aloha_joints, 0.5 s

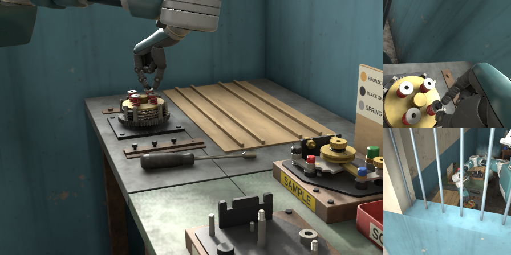R joints 78 57 -90 118 116 -66 -69, 358 -80 93, -2 5 -100, -51 86 5, 4, tips 15 33 124, 16 60 125, 7 44 74, -10 41 66, -21 40 60. Torso joints 670. Base. Camera -209 -1207 411, 49 81 -33, 85 -52 -3
[1.357, 0.992, -1.579, 2.060, 2.022, -1.144, -1.211, 0.04, 0.015, 0.033, 0.124, 0.016, 0.060, 0.125, 0.007, 0.044, 0.074, -0.010, 0.041, 0.066, -0.021, 0.040, 0.060, 0.670, 0.000, 0.000, 0.000]

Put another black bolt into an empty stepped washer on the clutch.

[1.374, 1.038, -1.554, 2.080, 2.056, -1.187, -1.228, 0.10, 0.015, 0.029, 0.124, 0.015, 0.065, 0.125, 0.007, 0.043, 0.073, -0.010, 0.041, 0.066, -0.021, 0.040, 0.060, 0.670, 0.000, 0.000, 0.000]
